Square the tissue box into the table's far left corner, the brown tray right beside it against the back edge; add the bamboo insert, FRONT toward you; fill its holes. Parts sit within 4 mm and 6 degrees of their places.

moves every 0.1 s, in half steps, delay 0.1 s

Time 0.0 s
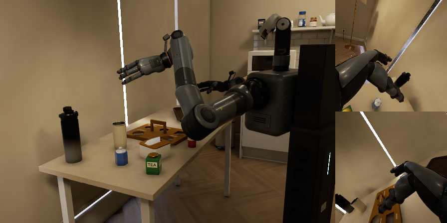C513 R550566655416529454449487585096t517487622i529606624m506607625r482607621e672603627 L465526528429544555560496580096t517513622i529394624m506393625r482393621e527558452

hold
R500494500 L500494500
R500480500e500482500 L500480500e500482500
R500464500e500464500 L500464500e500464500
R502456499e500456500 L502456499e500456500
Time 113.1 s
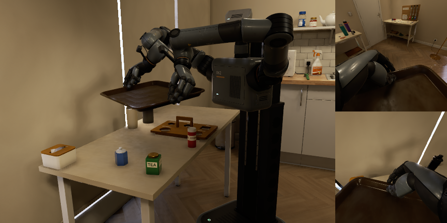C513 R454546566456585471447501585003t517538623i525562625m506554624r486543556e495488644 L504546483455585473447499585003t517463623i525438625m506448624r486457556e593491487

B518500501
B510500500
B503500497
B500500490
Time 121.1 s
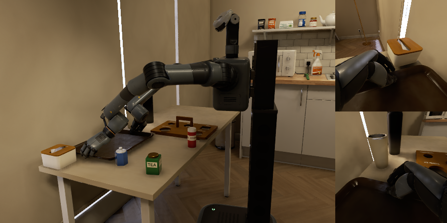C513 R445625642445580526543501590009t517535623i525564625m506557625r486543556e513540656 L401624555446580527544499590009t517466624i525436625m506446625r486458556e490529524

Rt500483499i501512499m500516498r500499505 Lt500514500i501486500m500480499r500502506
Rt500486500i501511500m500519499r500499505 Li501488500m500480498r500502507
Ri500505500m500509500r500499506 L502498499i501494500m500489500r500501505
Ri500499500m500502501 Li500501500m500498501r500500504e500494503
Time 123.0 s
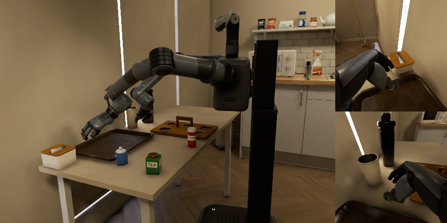C513 R456609656448580529549500587039t517519623i526574625m506575625r487540566e515525671 L407597558447580528547500588039t517481623i526425625m506425624r487460567e497515515

R566476614499516498500 L532380546500510500500e532450482
R566478614500516497500 L536384551500510500500
R564478612500516497500 L540392560499512498500
R563478614499516498500e562462571 L548406569499514498500
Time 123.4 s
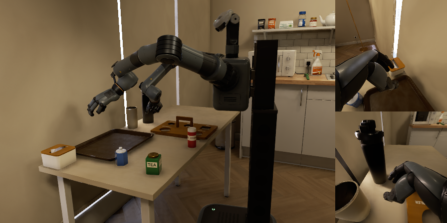C513 R470604681452581534558500581039t517519623i526574625m506575625r487540566e524515691 L414572569449580532553500585039t517481623i526425625m506425624r487460567e504504511

R563478614500516500500 L557438585499518498500
R564478612502516499500 L565474597499520498500
R564478612500516497500 L565520597499520498500e480486542
R563478614500516497500 L561556592499518498500
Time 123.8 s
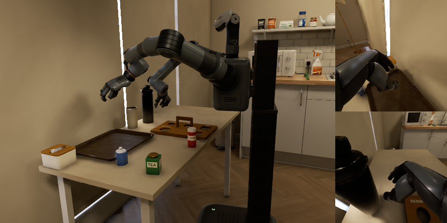C513 R484599706456581539567500574039t517519623i526574625m506575625r487540566e539508707 L427561588455581537564500577039t517481623i526425625m506425624r487460567e505499514

R563476614499514498500 L555578584499516498500
R563478611499514498500 L549586574500516500500
R563476611502516499500e595506542 L542580559500514500500
R565476610502516499500e594512535 L531568545500510500500
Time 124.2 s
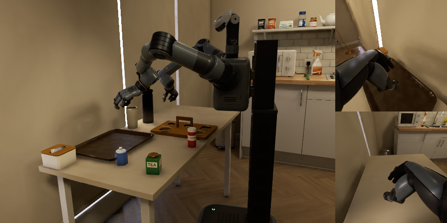C513 R497594731461582543575500567039t517519623i526574625m506575625r487540566e559505718 L439578606460582542573501568039t517481623i526425625m506425624r487460567e497501526

R563478608500514500500e594518528 L522550531500506500500
R561478605500514500500e585520519 L515532519
R554480593502512499500 L506514508502502499500
R542484574502510499500 L501506502
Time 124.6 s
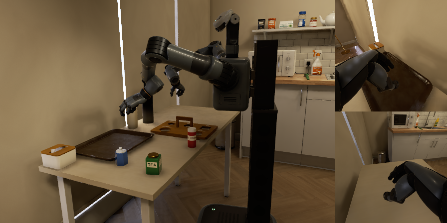C513 R510589755466582547581500558039t517519623i526574625m506575625r487540566e580508725 L443588613462582543576501565039t517481623i526425625m506425624r487460567e492505534

R528488552502508499500
R518492532
R508496517500502500500
R504498505 L500498500
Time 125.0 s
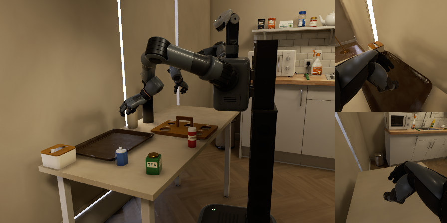C513 R516587765469582548584499555039t517519623i526574625m506575625r487540566e588510726 L443588613463582544576500565039t517481623i526425625m506425624r487460567e492505534

hold
hold
hold
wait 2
R500500500 B497500500
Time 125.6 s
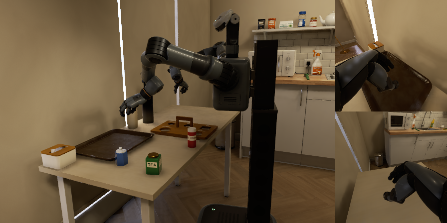C513 R516586765469582548584500554039t517519623i526574625m506575625r487540566e588510726 L443588613462582544576500565039t517481623i526425625m506425624r487460567e492505534

B487500501
B473500502
B460500503
B450500503
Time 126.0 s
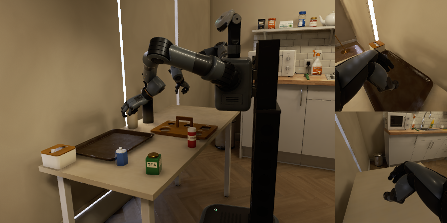C513 R520587764470582548584499555039t517519623i526574625m506575625r487540566e593510724 L447589611463582543576500565039t517481623i526425625m506425624r487460567e498505532

B443500504
B440500504
B440500505
B443500504
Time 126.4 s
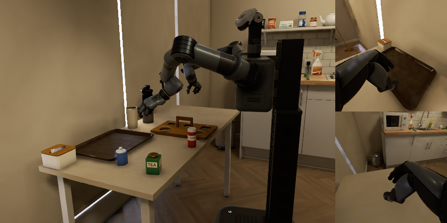C513 R543586757469582548583500555039t517519623i526574625m506575625r487540566e615510718 L471588603462582543575500566039t517481623i526425625m506425624r487460567e521505525

B450500504
B461500503
B473500502
L491506502499500498500 B487500501
